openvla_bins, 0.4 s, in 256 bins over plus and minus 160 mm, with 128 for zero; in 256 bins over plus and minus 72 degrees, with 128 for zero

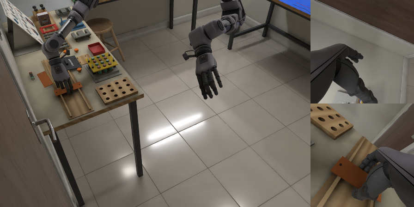R -461 -82 1498, 3 74 68, 50 58 -65, 55, tips 15 12 125, 24 82 126, 5 82 125, -11 40 66, -27 38 59. L 207 -48 1062, 40 90 17, 33 -32 89, 96, tips 15 12 123, 26 -105 124, 5 -106 125, -16 -106 122, -40 -102 103. Base. Camera 1778, -2 -73 -69

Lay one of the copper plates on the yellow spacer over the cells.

128 130 129 128 128 128 147 128 128 128 128 128 128 128 128 128 128 128 128 128 128 128 128 128 128 128 128 128 255 128 128 128 128 128 128 128 128 128 128 128 128 128 128 128 128 128 128
